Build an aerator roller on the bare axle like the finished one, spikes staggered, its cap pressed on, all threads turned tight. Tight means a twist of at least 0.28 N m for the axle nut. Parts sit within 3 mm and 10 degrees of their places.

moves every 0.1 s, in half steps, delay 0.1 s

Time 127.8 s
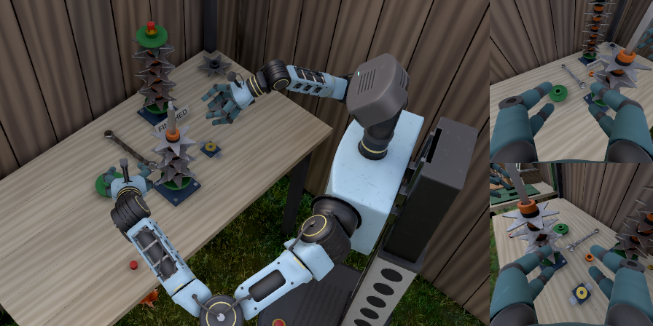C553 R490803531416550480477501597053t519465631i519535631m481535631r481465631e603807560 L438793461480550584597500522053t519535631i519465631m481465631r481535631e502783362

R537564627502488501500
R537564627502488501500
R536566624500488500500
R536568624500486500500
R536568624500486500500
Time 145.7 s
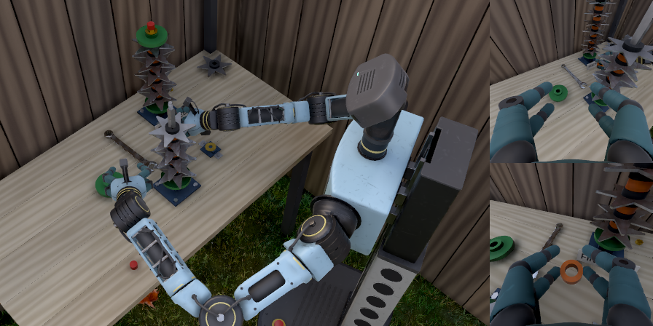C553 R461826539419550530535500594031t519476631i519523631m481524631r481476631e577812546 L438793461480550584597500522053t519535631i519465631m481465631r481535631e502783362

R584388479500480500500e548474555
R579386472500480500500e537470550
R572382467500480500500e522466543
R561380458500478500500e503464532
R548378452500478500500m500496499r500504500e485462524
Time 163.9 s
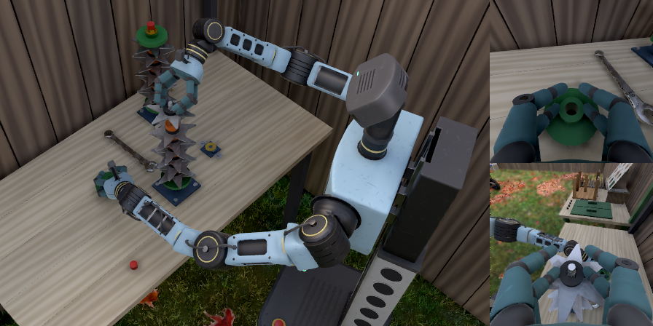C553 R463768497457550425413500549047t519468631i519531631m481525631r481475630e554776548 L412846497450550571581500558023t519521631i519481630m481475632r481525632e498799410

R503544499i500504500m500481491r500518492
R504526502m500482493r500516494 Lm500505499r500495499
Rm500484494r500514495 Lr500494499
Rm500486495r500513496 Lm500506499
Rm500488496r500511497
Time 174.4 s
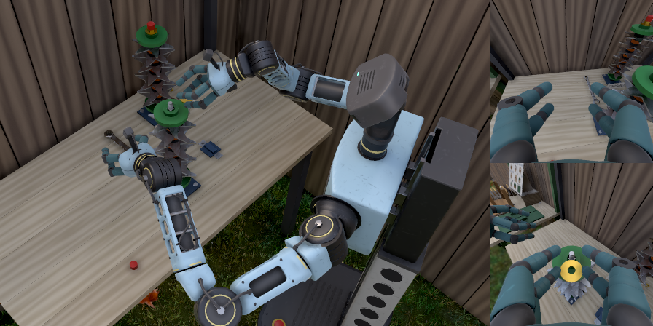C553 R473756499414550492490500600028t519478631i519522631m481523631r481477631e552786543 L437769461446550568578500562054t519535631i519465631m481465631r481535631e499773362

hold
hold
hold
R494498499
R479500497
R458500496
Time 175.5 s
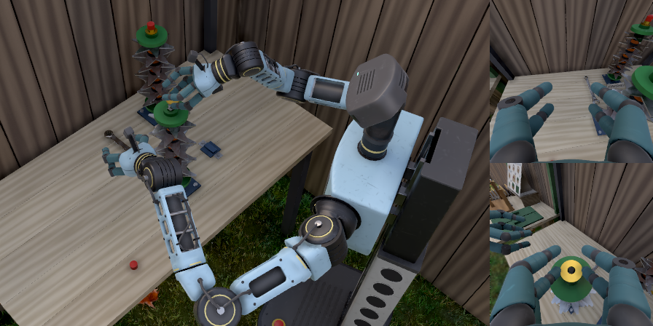C553 R463758499414551492490500600028t519478631i519522631m481522631r481477631e550785540 L437769461446550568578500562054t519535631i519465631m481465631r481535631e499773362

R500532500t500490500i500510500m500504499r500496499
R502528501m500505499r500495499
R504520502m500506500r500494500
Rm500506501r500494501
Rm500505501r500495501
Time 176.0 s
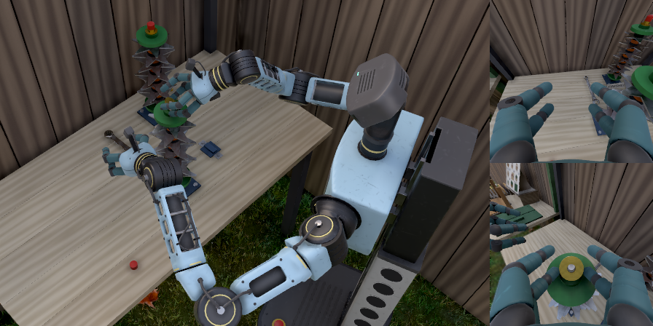C553 R463763499414550492490500600047t519468631i519531631m481528630r481472630e552788541 L437769461446550568578500562054t519535631i519465631m481465631r481535631e499773362

hold
hold
R503496499500500504500
R504494500500500509500
R506492501498500514500
R508492502498500519500
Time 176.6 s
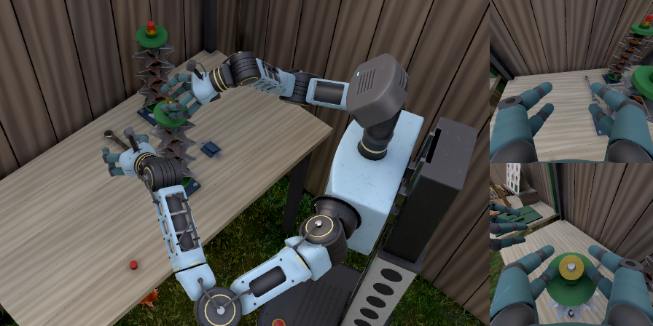C553 R463763498413548492490500600048t519468631i519532631m481531631r481468631e553789541 L437769461446550568578500562054t519535631i519465631m481465631r481535631e499773362

R508490502498500523500
R508490502497500525500
R508488502497500525500
R508490502497500525500
R506490501499500522500
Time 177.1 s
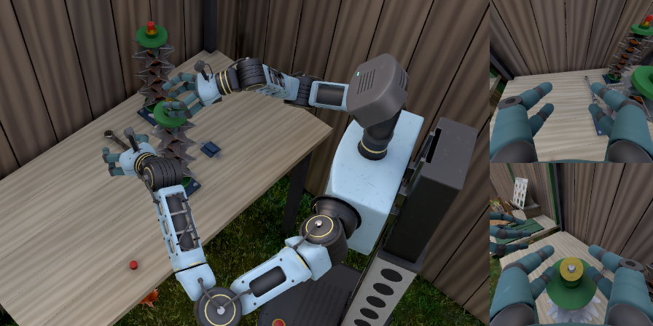C553 R464761498407535491490500600048t519468631i519532631m481531631r481468631e556794542 L437769461446550568578500562054t519535631i519465631m481465631r481535631e499773362

R506492501499500517500
hold
hold
hold
hold
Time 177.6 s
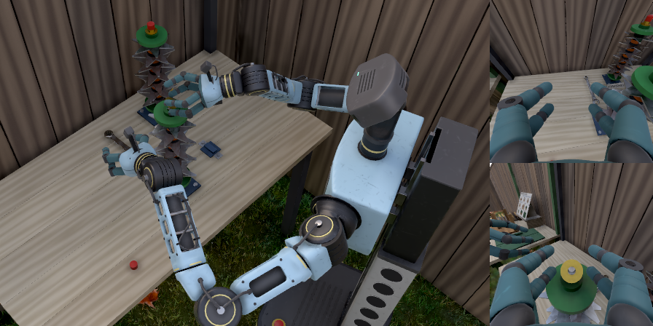C553 R464760498403525491490500600048t519468631i519532631m481531631r481468631e559797543 L437769461446550568578500562054t519535631i519465631m481465631r481535631e499773362

R502500501t500505500i500495500m500495500r500505500
hold
Rt500505500r500505500
Rt500505500i500495500m500495500r500505500
Rt500505500i500495500m500495500r500505500
hold
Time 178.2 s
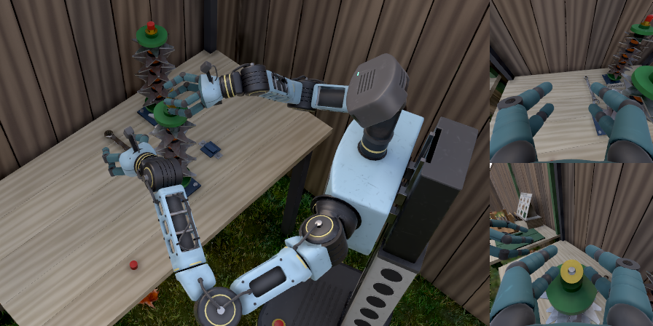C553 R464760498403525491490500600035t519475631i519526631m481526631r481474631e559797543 L437769461446550568578500562054t519535631i519465631m481465631r481535631e499773362

Rt500503499i500495499m500495499r500506499
Rt500508498i500488497m500488497r500513496
Rt500501500i500499500m500498500r500501500
Rt500498501
Rt500496501
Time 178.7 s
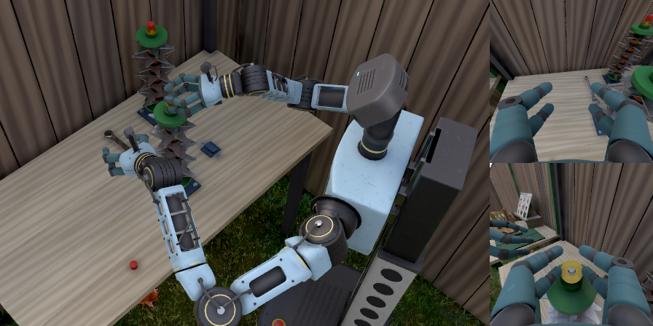C553 R464760498404525491490500600021t519481630i519518630m481524631r481477631e559797543 L437769461446550568578500562054t519535631i519465631m481465631r481535631e499773362

Rr500501500
Rm500497500
hold
Rr500502499
hold
R502498501m500497499
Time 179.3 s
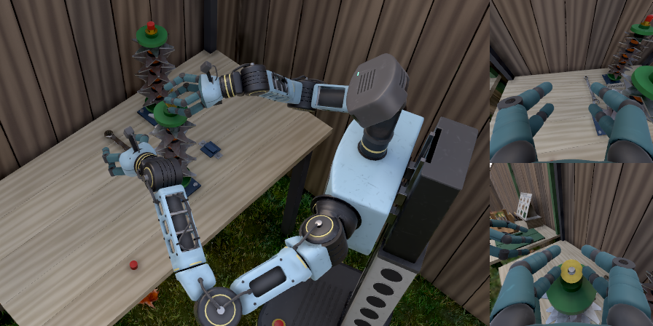C553 R464760499404525491490500600028t519478631i519522631m481524632r481477631e559797543 L437769461446550568578500562054t519535631i519465631m481465631r481535631e499773362

R502494501499500497500m500496499r500503499
R502490501499500493500
R500486500500500485500
R498486499503500479500m500496499
R496490500504500471500
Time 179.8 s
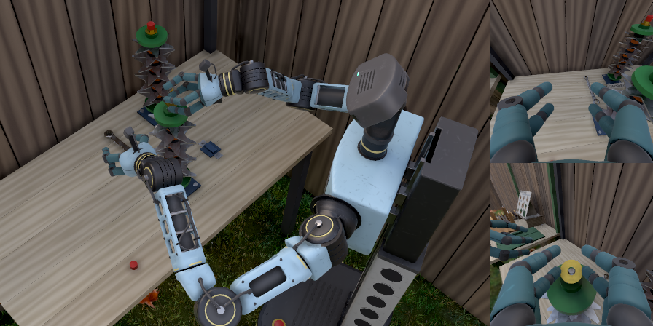C553 R464759498405530491490500600028t519478631i519522631m481523631r481477631e556794542 L437769461446550568578500562054t519535631i519465631m481465631r481535631e499773362

R496492500502500466500
R496494500502500461500r500504500
R496494500503500460500m500496499e464436482
R496496500505500460500
R494496499505500460500m500495499
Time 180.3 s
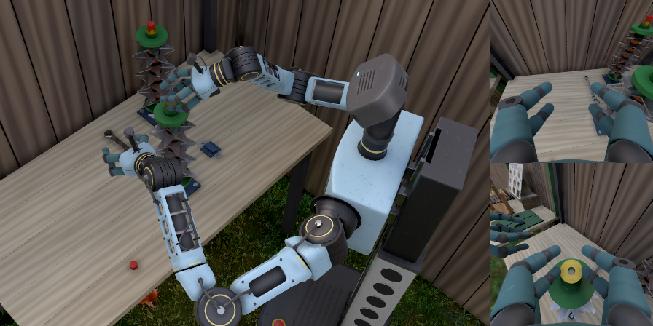C553 R462758498414550492491500600028t519478631i519522631m481523631r481477631e550785539 L437769461446550568578500562054t519535631i519465631m481465631r481535631e499773362

R494496499505500460500
R496496500504500462500r500505499
R498496499503500469500
R500498500502500477500
R502498501r500505498
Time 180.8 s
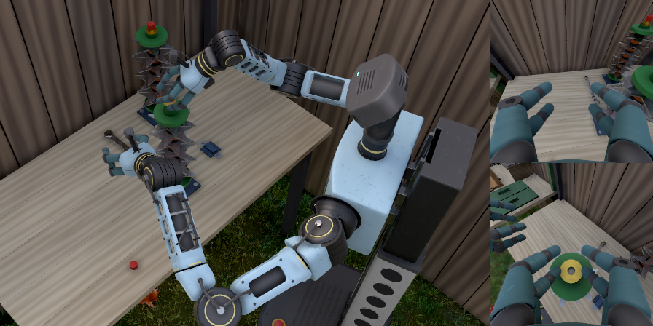C553 R461758498432573494490500600028t519478631i519522631m481523631r481477632e543770533 L437769461446550568578500562054t519535631i519465631m481465631r481535631e499773362

R502498501501500494500
R504498502r500506498
Rm500495498
hold
hold
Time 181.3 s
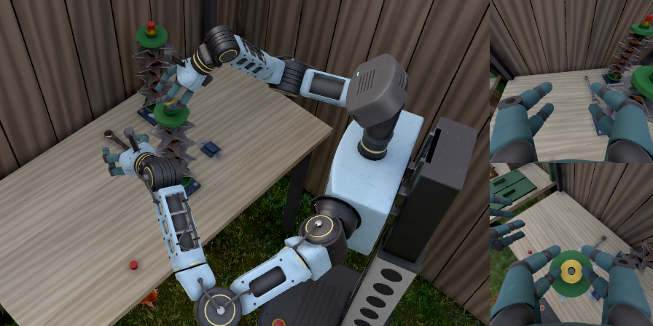C553 R461758498436576494490500600028t519478631i519522631m481523631r481477631e543769532 L437769461446550568578500562054t519535631i519465631m481465631r481535631e499773362

hold
R504500502m500494499
R504504502
R504506502
R504508502r500506499
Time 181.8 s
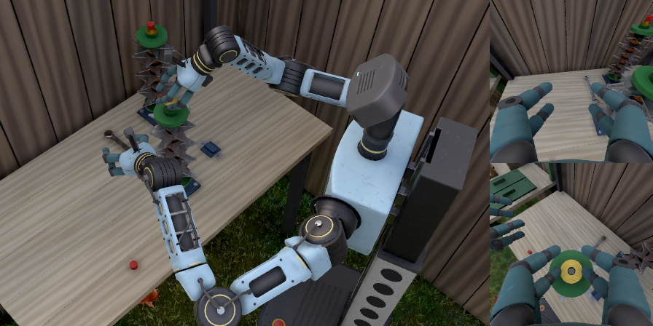C553 R461759498435576494490500600028t519478631i519522631m481523631r481477631e543769532 L437769461446550568578500562054t519535631i519465631m481465631r481535631e499773362

R504508502
R504510502
R504514502
R504516502r500507498
R504518502
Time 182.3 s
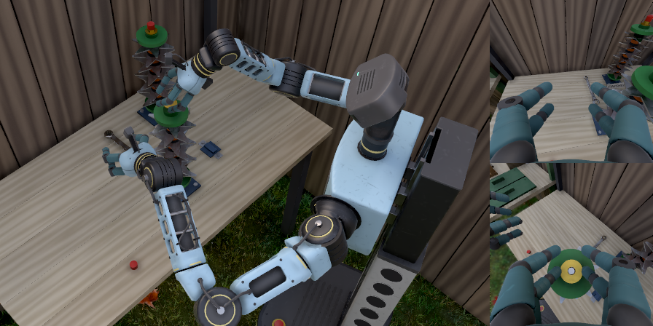C553 R461761498435576494490500600028t519478631i519522631m481523631r481477631e543771532 L437769461446550568578500562054t519535631i519465631m481465631r481535631e499773362

R502516501
R503512499t500494500i500507500m500500499r500500499
Rt500490500i500510500m500505499r500495499
Rm500507499r500493499
R504500502m500507500r500493500
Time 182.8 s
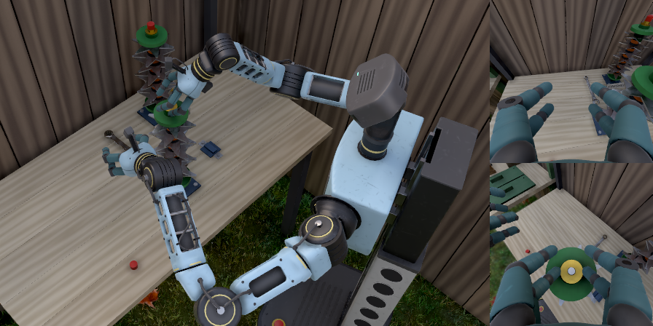C553 R461764498435576494490500600044t519469631i519530631m481526630r481474630e544773533 L437769461446550568578500562054t519535631i519465631m481465631r481535631e499773362

R504500502r500494500
Rm500503501r500496501
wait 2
R516496503m500501500
R533492504
R561486506
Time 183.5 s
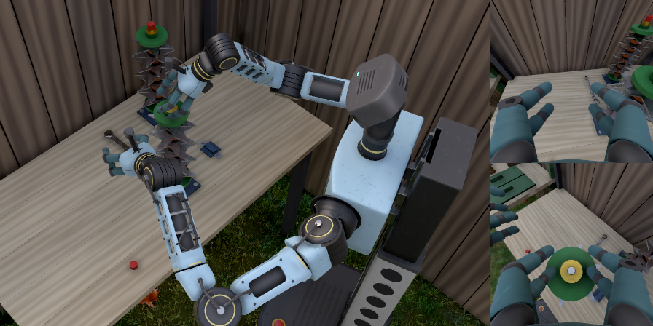C553 R461764498435576494490500600048t519468631i519532631m481532631r481468631e544774533 L437769461446550568578500562054t519535631i519465631m481465631r481535631e499773362

R583478511e522504543
R589472527499496502500e535492567
R581466548499494506500e548480583
R562462577498488510500e567478599
R545458600498484514500e572486592
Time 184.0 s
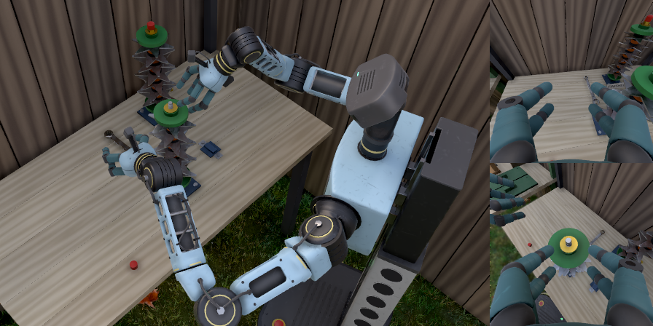C553 R475760502434575493489500599048t519468631i519532631m481532631r481468631e549774543 L437769461446550568578500562054t519535631i519465631m481465631r481535631e499773362

R530456617497480516500e572498579
R521454626496478518500e568508564
R516454628495476520500
R514454629495478522500
R513454631495478522500
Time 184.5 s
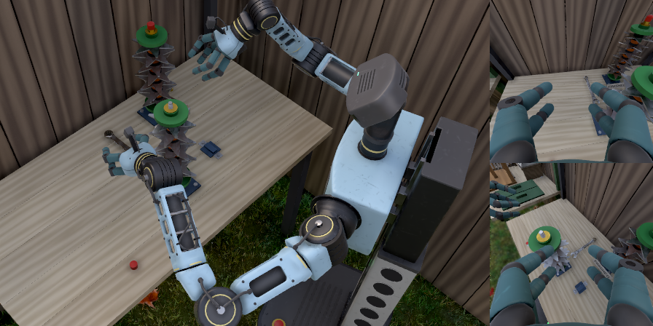C553 R481751525427566481475500597048t519468631i519532631m481532631r481468631e563773559 L437769461446550568578500562054t519535631i519465631m481465631r481535631e499773362

R513456631493478521500
R513458627494480519500
R513460616494482519500
R509468590495486515500
R508476565497490512500
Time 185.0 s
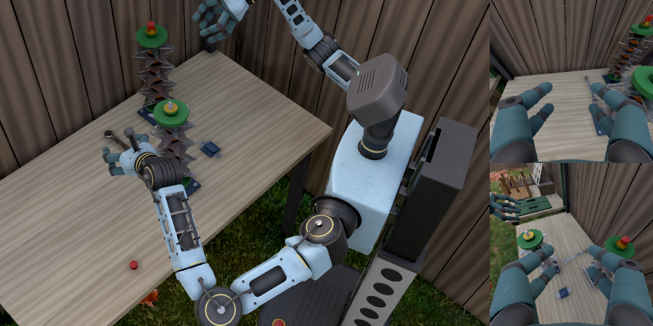C553 R483742551423554466460501592048t519468631i519532631m481532631r481468631e571773564 L437769461446550568578500562054t519535631i519465631m481465631r481535631e499773362

R506486536
hold
hold
R502498501500500500500
hold
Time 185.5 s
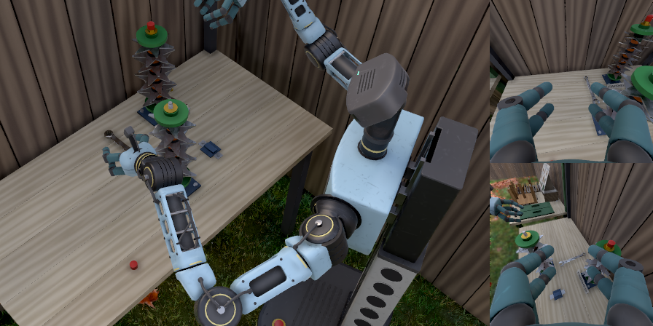C553 R484739559422550462456500590048t519468631i519532631m481532631r481468631e572771565 L437769461446550568578500562054t519535631i519465631m481465631r481535631e499773362

hold
hold
B500500503
B501497510
B502494521
B503491533
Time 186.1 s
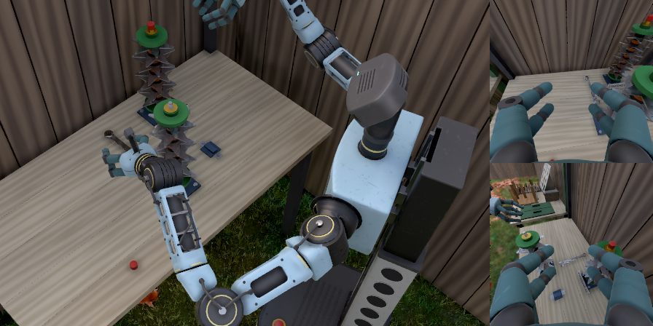C553 R483739558423550461455500589048t519468631i519532631m481532631r481468631e570771565 L437769459445550567577500563054t519535631i519465631m481465631r481535631e500773361

R502500501 B504489544
B505486553
B506484560
B506482567
B507481572
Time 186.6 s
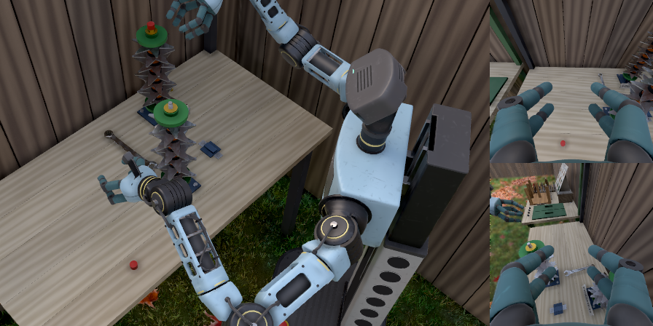C553 R463739541432550446438500578048t519468631i519532631m481532631r481468631e544771565 L438769435433550555563500577054t519535631i519465631m481465631r481535631e522773351

B508480576
B508480578
B508480578
B507480576
B507481572
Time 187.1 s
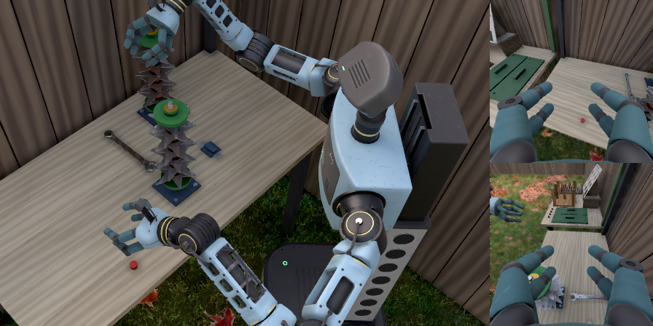C553 R443739513449550430420500560048t519468631i519532631m481532631r481468631e518771558 L446769405421550536541500591054t519535631i519465631m481465631r481535631e547773345

B507483567
B506484560
B505486552
B504489543
B503492533
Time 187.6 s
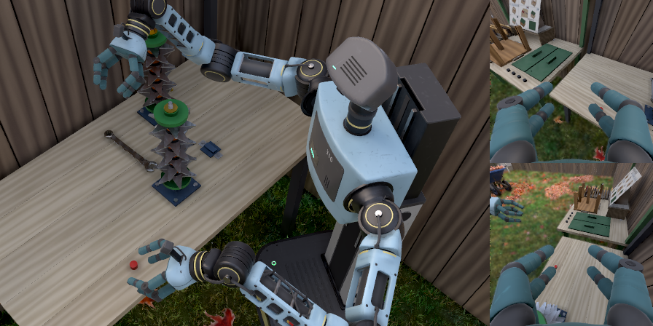C553 R430739482468550420407500537048t519468631i519532631m481532631r481468631e490771544 L462769378414550514516500599054t519535631i519465631m481465631r481535631e576773346

B502494522
B501497511
hold
hold
hold
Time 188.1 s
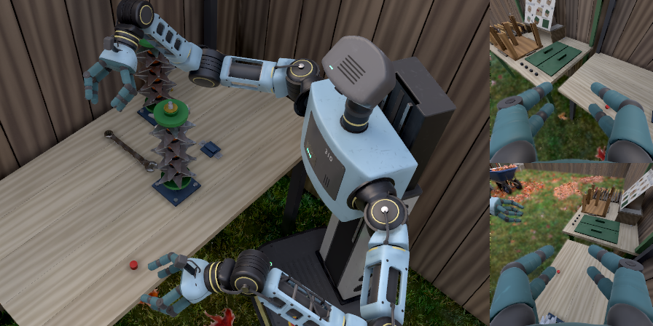C553 R429739474473550418405500531048t519468631i519532631m481532631r481468631e486771541 L466769372414550509510500599054t519535631i519465631m481465631r481535631e580773347

hold
hold
R502496501 L502496501
R502486501e499486497 L502486501e497488501
R504468502e501470498 L502468501e497470501
R504452502e500454500 L502452501e497454501
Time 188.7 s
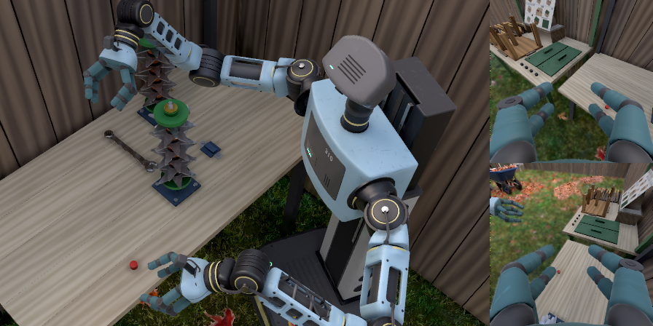C553 R429737474473550418405500532048t519468631i519532631m481532631r481468631e486769541 L466767372414550509510500599054t519535631i519465631m481465631r481535631e580771347

R504448502e500448500 L504448502e497448501
R502454501e500454500 L504454502e497454501
R502470501 L502470501
L502486501
hold
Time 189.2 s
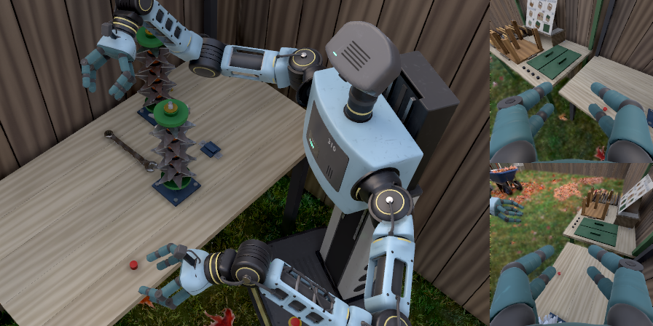C553 R429729474473550418405500532048t519468631i519532631m481532631r481468631e486761541 L466759372414550509510500599054t519535631i519465631m481465631r481535631e580763347

hold
hold
R510504511500502500500t500505500i500496500m500495500r500505500
R520512524500506500500i500495500
R535526549500510500500t500505500m500495500r500505500
R550538573500514500500t500505500i500496500m500495500r500505500
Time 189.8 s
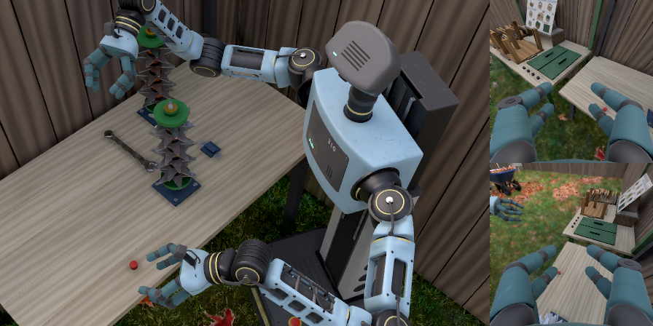C553 R430730477471550418406500533041t519472631i519529631m481529631r481471631e487763542 L466759372414550509510500599054t519535631i519465631m481465631r481535631e580763347

R562548590500518500500t500504500i500496500m500495500r500505500
R569554600500520500500t500505499i500492499m500491498r500509498
R574558602501520498500t500501500i500497500m500498500r500502500
R574558602503520499500t500507498i500490498m500489497r500511497
R574558602503520499500t500499501i500501501m500502501r500498501e589564569
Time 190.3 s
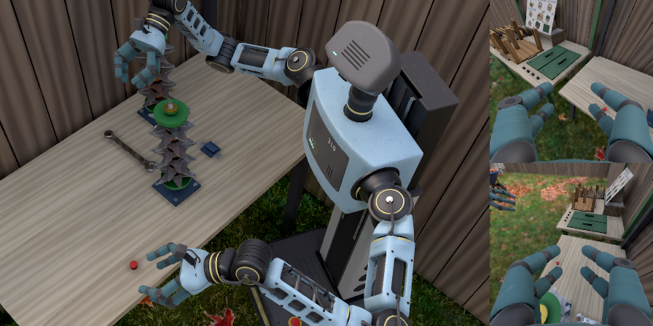C553 R443740496460549423411500546029t519477631i519522630m481522631r481478631e498775560 L466759372414550509510500599054t519535631i519465631m481465631r481535631e580763347

R574558602503520499500e585574541
R574558602503520499500t500497501r500495501
R573560604501520498500
R573560604502522496500e585578501
R574562607502522496500e601566511
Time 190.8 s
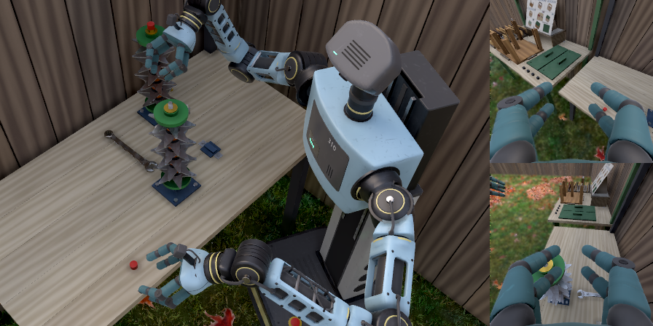C553 R457752517449549429419500559030t519477631i519523631m481523631r481477631e516791569 L466759372414550509510500599054t519535631i519465631m481465631r481535631e580763347

R574562607503522497500e617552518
R574560607503522497500e622546512
R573558604503522499500e627538505
R573560604503522499500e632532499
R569562604503522499500e634524491
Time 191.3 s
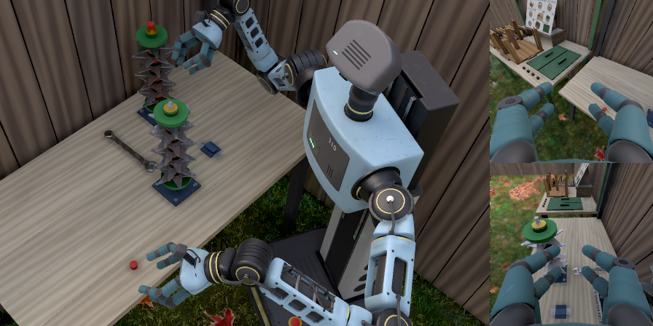C553 R473766540437549439430500572030t519477631i519523631m481523631r481477631e544806570 L466759372414550509510500599054t519535631i519465631m481465631r481535631e580763347

R564566606501522498500e624520480
R552572607501522498500e599520466
R541580609501522498500
R522588607501520498500
R505594604501520498500
